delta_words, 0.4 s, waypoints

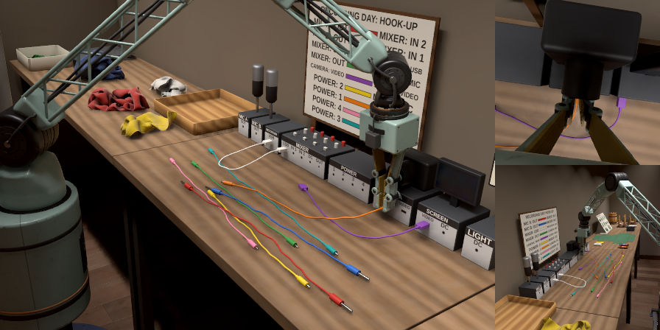R 360 631 1238, 9 99 6, 55 0 -84, 10. Base. Camera 686, 0 40 92, 100 -1 0

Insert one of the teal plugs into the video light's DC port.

R right 0 tipaway 0 open 12 B500500500
